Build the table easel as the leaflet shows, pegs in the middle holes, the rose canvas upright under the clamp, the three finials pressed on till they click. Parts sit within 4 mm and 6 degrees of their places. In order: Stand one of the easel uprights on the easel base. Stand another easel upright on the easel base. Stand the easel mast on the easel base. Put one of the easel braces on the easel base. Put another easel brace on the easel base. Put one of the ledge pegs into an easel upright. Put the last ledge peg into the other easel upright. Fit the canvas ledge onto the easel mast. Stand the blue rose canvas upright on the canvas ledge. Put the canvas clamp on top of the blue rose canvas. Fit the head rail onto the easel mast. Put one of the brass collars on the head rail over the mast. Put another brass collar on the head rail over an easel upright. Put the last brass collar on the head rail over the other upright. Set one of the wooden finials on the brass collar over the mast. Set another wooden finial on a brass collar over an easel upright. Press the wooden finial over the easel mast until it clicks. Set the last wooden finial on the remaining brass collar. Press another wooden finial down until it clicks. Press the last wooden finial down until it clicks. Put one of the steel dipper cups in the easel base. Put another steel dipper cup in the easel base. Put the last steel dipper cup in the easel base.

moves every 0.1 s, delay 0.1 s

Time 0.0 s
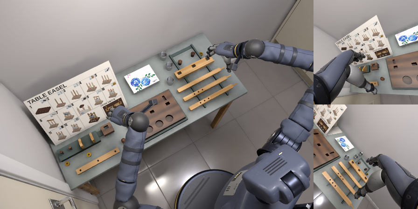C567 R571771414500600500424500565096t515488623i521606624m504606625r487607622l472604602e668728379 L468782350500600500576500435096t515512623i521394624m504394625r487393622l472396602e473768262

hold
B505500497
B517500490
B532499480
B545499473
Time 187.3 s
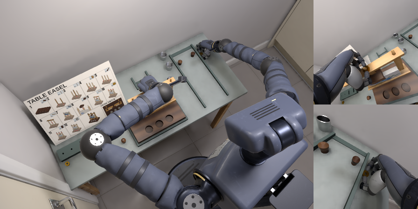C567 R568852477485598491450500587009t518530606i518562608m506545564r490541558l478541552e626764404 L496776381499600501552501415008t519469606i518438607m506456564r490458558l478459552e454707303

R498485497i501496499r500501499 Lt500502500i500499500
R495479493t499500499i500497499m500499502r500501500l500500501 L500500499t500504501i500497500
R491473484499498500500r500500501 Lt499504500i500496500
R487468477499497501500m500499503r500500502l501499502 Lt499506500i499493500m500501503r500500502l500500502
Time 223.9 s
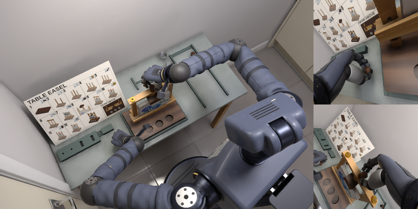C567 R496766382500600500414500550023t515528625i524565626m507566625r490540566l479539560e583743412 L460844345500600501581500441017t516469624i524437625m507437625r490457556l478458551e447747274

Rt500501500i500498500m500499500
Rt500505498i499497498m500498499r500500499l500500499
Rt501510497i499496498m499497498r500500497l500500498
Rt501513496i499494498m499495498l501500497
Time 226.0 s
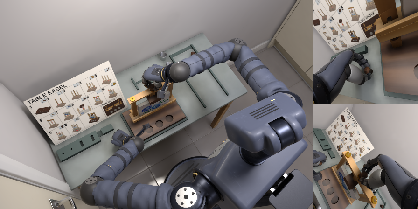C567 R496766382500600500414500550017t515531624i524562626m506564625r490543556l478542551e582742412 L460844345500600501581500441017t516469624i524437625m506437625r490457556l478458551e447747274

Rt501500500i500499500m500499500e501497501 L500485500
Rt500499500i500502500m500502500 L501474501500502500500
Rt500498500i500503500m500503500 L502464504500504501500
Rt500497500i500504500m500504500 L502457506499507502500e492474495
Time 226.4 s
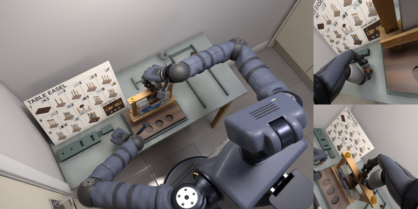C567 R496766382500600500414500550019t515529625i524563626m506564625r490543556l478542551e583742412 L460837345500600501580500440017t516469624i524437625m506437625r490457556l478458551e446744272

Rt500492500i500509500m500508500r500499502l500499502 L502453507499511502500e492469493
Ri500509500r500496504 L503451507499513502500e493467491
Rr500499505l501498505 L503451507500514502500e495468490
R501495499r500499503l501497504 L503451506500514501500e496468487
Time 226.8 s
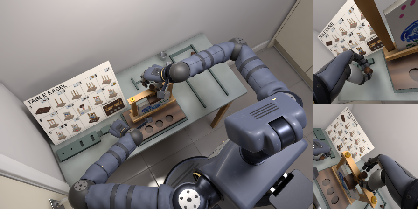C567 R496766382500600500414500550034t515523625i524571626m506572625r490541558l478541552e583742412 L461817348497600500570502429017t516469624i524437625m506437625r490457556l478458551e443731269

R501485499r500501505l501499505 L503451506500514500500t499489497i500505499m500505498
R501481503500500501500l500499504 L504451507500514500500
R503484510500499501500l500500503 L505450509500513499500
R509495520499497502500r500500502 L506451511500512499500e502470494
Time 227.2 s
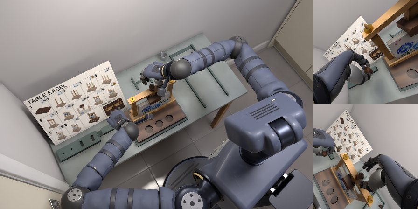C567 R497760383499600500413499550038t515521624i524574626m506573625r490541564l479539558e582739413 L463793351496600501551503414017t515469624i524438625m506437625r490457556l478458551e442718263

R515509533499495503500 L508453514500511499500e503471500
R520520540499494502500r500499501 L512454517500510498500e504473505
R521524542499495502500i500499500r500499501 L514456521499509498500
R521526541499496502500 L516462523499508498500t502489497m500506498
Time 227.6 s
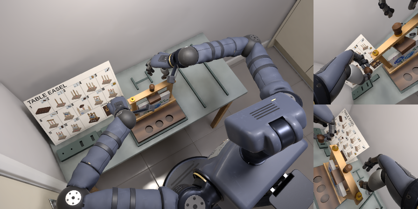C567 R503765397496600499410497544038t515521624i524574626m506573625r490541565l478539559e597741416 L467772358498600502537503407017t514469624i524438625m506437625r490457556l478458551e443706262

R521528539499497502500 L517469525499506498500
R522528539500497501500 L515480523499505499500
R523529539500498501500 L512493518
R523530538 L508500511500501500500
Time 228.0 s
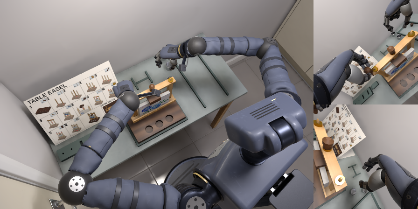C567 R512776413494600498408496539037t515521624i524573626m506573625r490540566l478539559e615745415 L474761367500600500528500404017t515469624i524438625m506437625r490457556l478458551e445698271

R523530536499500500500 L503501504
R523529535
R523529535e518498496
R524530535501502499500
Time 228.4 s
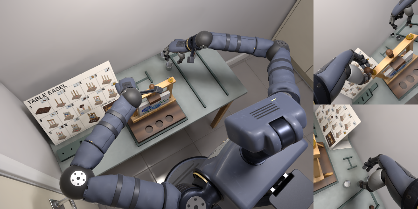C567 R522789429494600496408496539037t515521624i524573626m506573625r490540566l478539559e627746413 L476761370500600500527500404016t515469624i524438625m506437625r490457556l478458551e446698275

R524531535501503499500
R524532535500503499500
R525531534500504499500
R525531533501505499500
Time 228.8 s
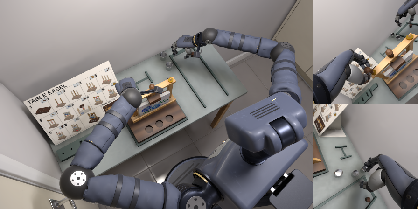C567 R533803445495600497409497542037t515521624i524573626m506573625r490540566l478539559e632747411 L476761370500600500528500404016t515469624i524438625m506437625r490457556l478458551e446698275

R525530533501505498500
R525531533501506498500 L500500500
R525532533501507499500
R524532531501507499500
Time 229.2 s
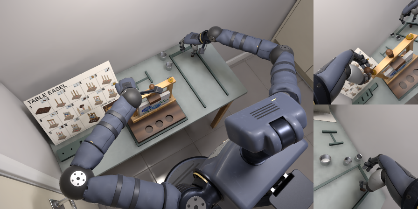C567 R545819462497600498413499550037t515521624i524573626m506573625r490540566l478539559e633750410 L476761370500600500528500404016t515469624i524438625m506437625r490457556l478458551e446698275

R522530528502507498500
R517527521502506498500
R512521514501505499500
R506514508
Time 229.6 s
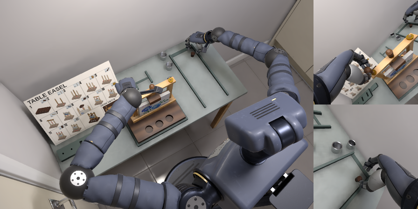C567 R554831473499600499419500558037t515521624i524573626m506573625r490540566l478539559e629755408 L476761370500600500528500404016t515469624i524438625m506437625r490457556l478458551e446698275

R502506503
hold
hold
hold
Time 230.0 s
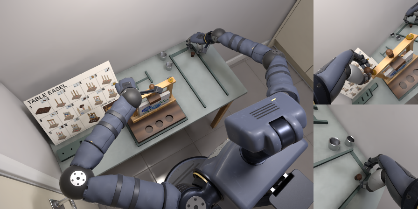C567 R555834474499600500419500559037t515521624i524573626m506573625r490540566l478539559e627757408 L475761370500600500528500404016t515469624i524438625m506437625r490457556l478458551e446698275

R500506500
R500513501
R499516501e491505500 Li498505499
R499516500 Le501497500
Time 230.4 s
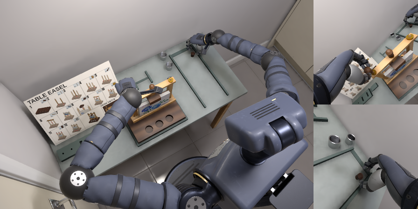C567 R555837474499600500419500559037t515521624i524573626m506573625r490540566l478539559e626758408 L476761370500600500528500404016t515469624i524438625m506437625r490457556l478458551e446698275

R500514501
R500512500
R500507500501501499500
hold
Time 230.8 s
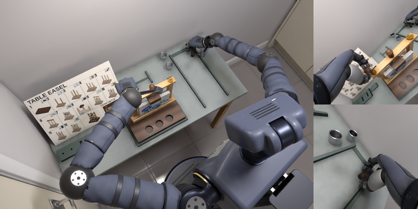C567 R555844475500600500420500559037t515521624i524573626m506573625r490540566l478539559e622761407 L476761370500600500528500404017t515469624i523437626m506437625r490457556l478458551e446697275

R500500500500500500500
Rt500504500i500494500m500496500
Rt500505500m500495500
Rt500505500i500493500
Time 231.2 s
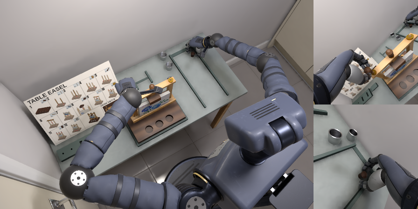C567 R555844475500600500420500560033t515523624i524570626m506571625r490540566l478539559e622761407 L476761370500600500528500404017t515469624i523437626m506437625r490457556l478458551e446697275

Rt500505500i500493500m500495500
Rt500504500i500493500m500495500
Rt500504500i500493500m500495500
Rt500500499i500498499m500495500
